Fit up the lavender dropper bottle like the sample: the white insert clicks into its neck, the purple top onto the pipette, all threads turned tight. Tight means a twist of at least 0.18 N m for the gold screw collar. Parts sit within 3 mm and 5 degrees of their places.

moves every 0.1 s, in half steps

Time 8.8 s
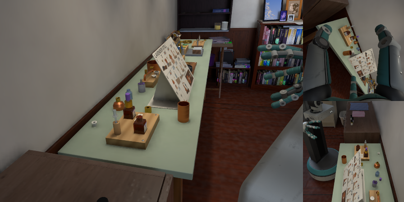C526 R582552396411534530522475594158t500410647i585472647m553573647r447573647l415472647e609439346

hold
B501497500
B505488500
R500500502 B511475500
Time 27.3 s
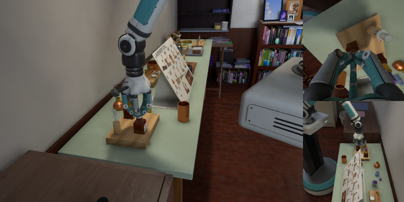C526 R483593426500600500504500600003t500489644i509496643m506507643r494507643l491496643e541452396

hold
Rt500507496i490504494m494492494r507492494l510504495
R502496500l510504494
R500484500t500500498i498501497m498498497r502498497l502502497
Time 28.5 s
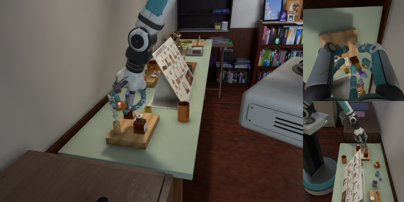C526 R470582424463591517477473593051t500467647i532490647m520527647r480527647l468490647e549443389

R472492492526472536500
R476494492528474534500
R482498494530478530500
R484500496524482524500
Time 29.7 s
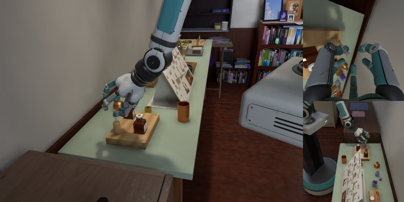C526 R462582422435571527470443576051t500467647i532490647m520527647r480527647l468490647e544446389

R506522500
R506530502
R504528502
R502520500
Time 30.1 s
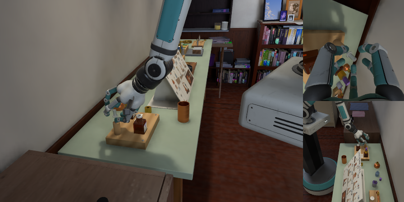C526 R463589423435571527470443576051t500467647i532490647m520527647r480527647l468490647e541450390

R502512498
hold
hold
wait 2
Ri497501501r502498501
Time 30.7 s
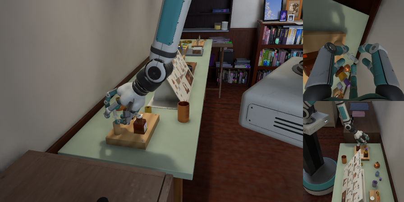C526 R462590422435571527470443576051t500467647i532490647m520527647r480527647l468490647e539451391

hold
Ri494502498r504494498
Ri494502498
Ri494502498r504494498
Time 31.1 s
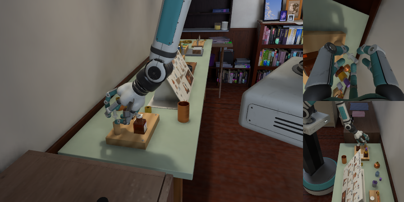C526 R462590422435571527470443576047t500467647i526492646m520527647r484522646l468490647e539451391

Ri494502498r504495498
Ri494502497r504495497
Ri494502497r504495497
Ri494502497r504495497
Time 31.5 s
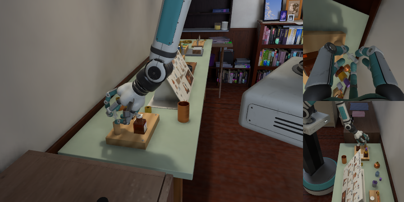C526 R462590422435571527470443576042t500467647i519494643m520527647r489516643l468490647e539451391

Ri494502497r503495497
Ri494502497r503495497
Ri494502497r503495497
Ri494502497r503495497
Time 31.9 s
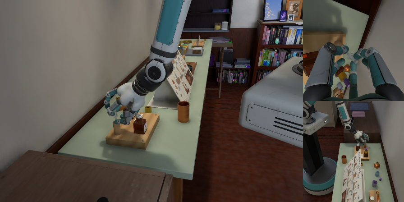C526 R462590422435571527470443576038t500467647i512496640m520527647r492511640l468490647e539451391

R502498500498502500500i494502497r504495497
R502496500i494502497r504496497
R504480500500500500500i495502497
R504462500
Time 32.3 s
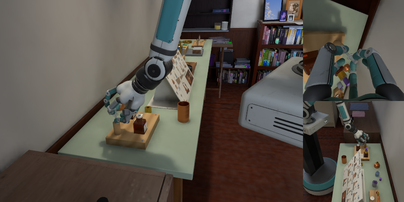C526 R462587422435571527470443577037t500467647i511496639m520527647r492510640l468490647e540450390

R504442500
R506430502
R520440504
R540460506502504500500
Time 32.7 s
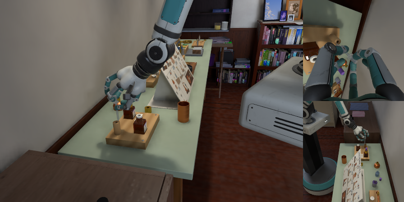C526 R465575423435571527470443577037t500467647i511496639m520527647r492510640l468490647e550442387

R558470508502506500500
R568472510500508500500
R568476510500508500500
R558484508500508500500
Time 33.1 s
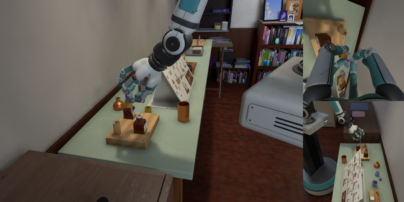C526 R479570425437571531474443578037t500467647i511496639m520527647r492510640l468490647e559436385

R542492506
R528498504500504500500
R518502502
R510504502
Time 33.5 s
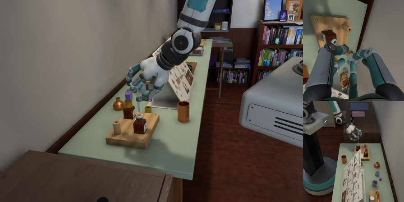C526 R484570425437571533476443578037t500467647i511496639m520527647r492510640l468490647e563434385

hold
hold
hold
R502500500498500500500
R500502502496500500500
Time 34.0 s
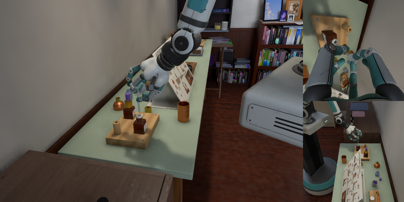C526 R484570426438571532476443579037t500467647i511496639m520527647r492510640l468490647e562434385

R500508502
R502514500
R502518500
R502524500
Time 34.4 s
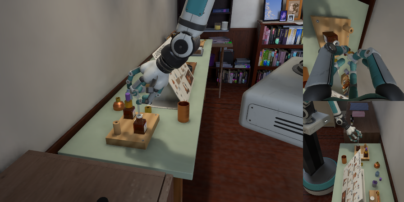C526 R483574426438571532476444579037t500467647i511496639m520527647r492510640l468490647e560436387

R502534500
R502540500
R504546500
R504546500
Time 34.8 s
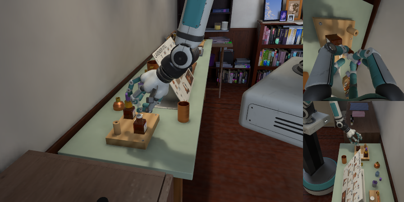C526 R483582426438571532476444579037t500467647i511496639m520527647r492510640l468490647e552441391

R504542500
R502534500
R502524500
R504514500
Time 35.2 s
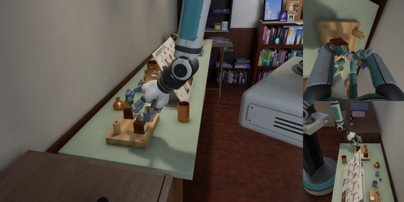C526 R483590426438571532476444579037t500467647i511496639m520527647r492510640l468490647e546447394

R504508500
hold
R502500500
hold
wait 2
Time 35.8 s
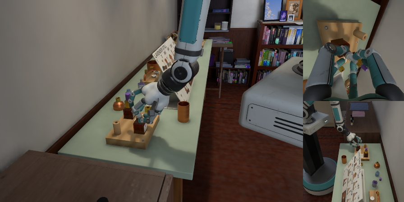C526 R483592426438571532476444579037t500467647i511496639m520527647r492510640l468490647e545448395

R502498500498502502500i498501499r502498499
Ri499500500r500499500
Rt500499500i501500500r500501500
R504496500m501501500r500501500l499500500
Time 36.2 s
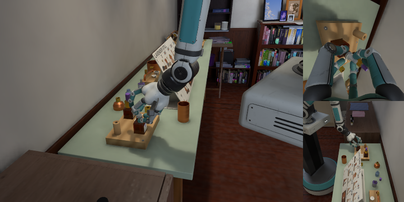C526 R483592426437571532477445580038t500466647i512495640m520527647r491511640l468490647e545448395

R504482500t500498500i501500500m501502500r500501500l498499500
R504464502502498498500t500498500i502500500m502502500r499501500l497499500
R516456508504496494500t500495500i506498501m503504500r497505501l495498500
R530462518508494490500t500496500i514496504r492512504
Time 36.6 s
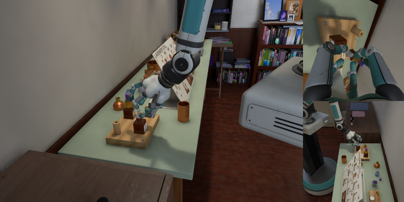C526 R486585427439572532474444578045t500463647i515494640m522530647r489514641l465489647e550444393

R544478532512488480500t500499500i518495505m501502500r490515505l498499500
R552494546516484470500i516496505m499500500r491513505l501500500
R550508554518480466500i511497503r494509503
R544518558516476466500
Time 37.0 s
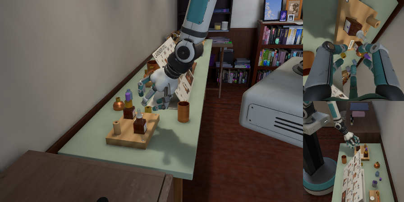C526 R496585437451581534452443567057t500463647i533489646m522531647r479528646l464488647e557440394

R534526562512472466500i503499501
R526530566510470466500
R516534566508468466500i501500500r499501500
R506534566506466466500i501500500
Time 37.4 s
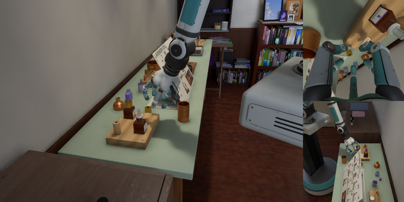C526 R501593451465589529425455549058t500463647i535489646m522531647r478530646l465488647e556444402

R496534566504464468500
R490536566502460470500
R482536566500456472500
R476532564498454474500
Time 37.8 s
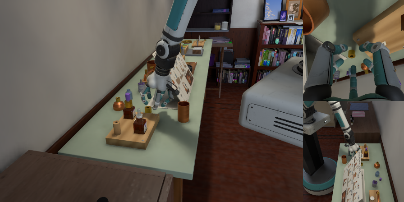C526 R497601464478595521406474522059t500463647i535489646m522531647r478530646l465488647e551454412

R472528554498454476500
R472524544496456478500
R476518532496464484500
R482510522498476490500
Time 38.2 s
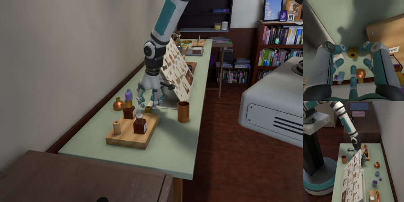C526 R492606473487598513401488494059t500463647i535489646m522531647r478530646l465488647e546464419

R490504512500488496500
R496502506
hold
hold
hold
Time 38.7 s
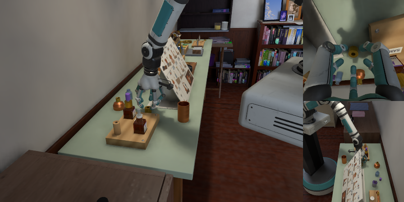C526 R491607474488599513401489491059t500463647i535489646m522531647r478530646l465488647e545467420

R500510502t500504500i497501500m498496500r502498500l503501500
R498524504t500506500i496501500m497495500r503496500l505502500
R498530506t500506500i496501500m497495500l505502500
R500528504t500506500i496501500m497495500r503496500l505502500
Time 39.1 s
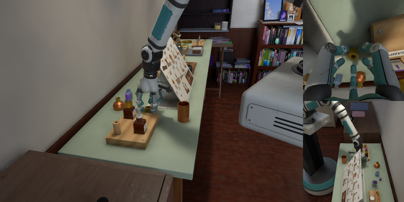C526 R490611475488599512401489491050t500468647i532490646m519527647r480527646l469490647e543470422

R500520502t500506500i496501500m497495500r503496500l505502500
R500512502t500506500i496501500m497495500r503496500l505502500
Rt500506500i496501500m496495500r503496500l505502500
Rt500506500i496502500m496495500r503496500l505502500
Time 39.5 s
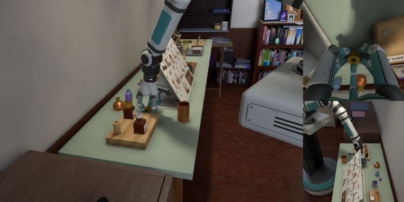C526 R490614476488598513401489491037t500475647i528491646m516521647r483523647l474492647e543473423

Rt500506500i496502500m496495500r503496500l505501500
Rt500506500i496502500m496495500r503496500l506501500
Rt500501499i495501500m499499499r503496500l506502500
Ri495501500r503496500l506502500
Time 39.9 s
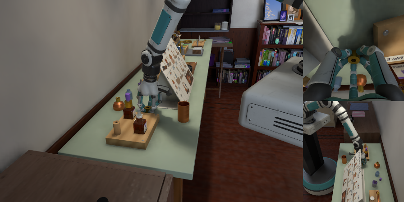C526 R490614476488598513401489491029t500479648i523493647m513519648r486519647l479493648e543473423

Ri495501500r500500499l501500499
Rt500504499i498501499m496495498r502497499l505502498
Rt500508497i492503495m492490495r506491495l511504494
Rt500512495i487504492m489485492r510486492l517506491
R502498498t500509495i489504494m491488493r508489493l514505492
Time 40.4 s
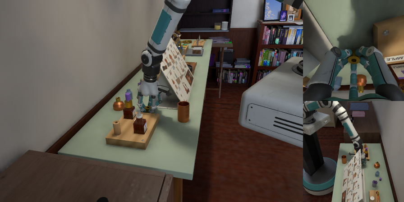C526 R490614476488598513401489491027t500480647i521493646m513518647r487518647l481493647e543473423

R506486494r507489494l513505493
R508472484500496500500t500509496
R512460468500486498500
R514454454500474496500
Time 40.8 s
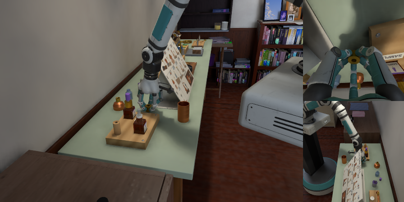C526 R491610472488599512401490487027t500480647i521493646m513518647r488518647l481493647e544468420

R514452446500464494500
R512454446500458492500
R508454446500454492500
R504454446500450492500
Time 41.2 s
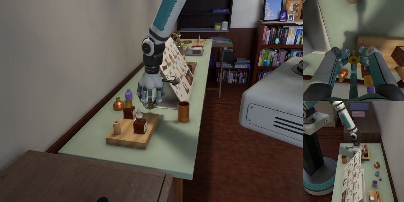C526 R493600460490599509409495458027t500480647i521493646m513518647r488518647l481493647e547458412

R502454446498450492500
R500456446498450492500
R496458446498450492500
R492458446498450492500
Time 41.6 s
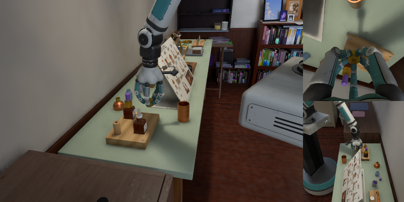C526 R493591448493600506431499427027t500480647i521493646m513518647r488518647l481493647e549450405

R490458446498448494500
R486458446498448494500
R484462444498448494500
R480466446498446494500
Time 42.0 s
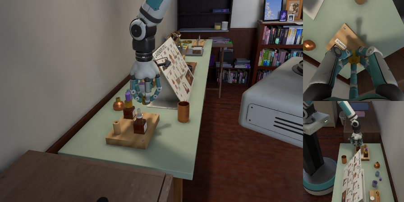C526 R489582436497600503464501407027t500480647i521493646m513518647r488518647l481493647e550445397

R478474450496448494500
R478484458496452496500i490505495m491487493r506488494l513506493
R484496470498464498500m491488493
R490506482498476498500r506488493
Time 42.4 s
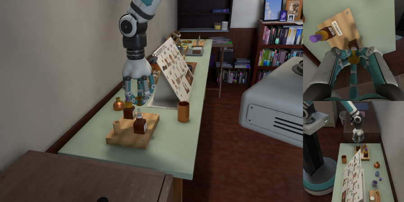C526 R484579427499600501498501400027t500480647i521493646m513518647r487518647l481494647e549445393

R496508490r506489494
R500506496l512506494
R502502500
hold
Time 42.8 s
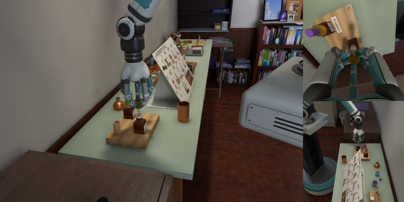C526 R483581426500600500503500400027t500480647i521493646m513518647r487518647l481494647e547446393

hold
hold
R502506502500498500500
R502514504
R502522504
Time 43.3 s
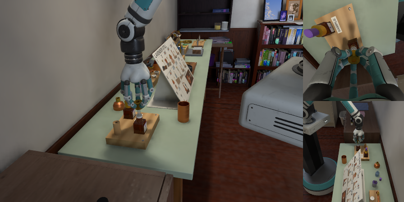C526 R483583426500600500503500400027t500480647i521493646m513518647r487518647l481494647e546447394

R502526502
R502526500
R504522500
R504518500500498502500
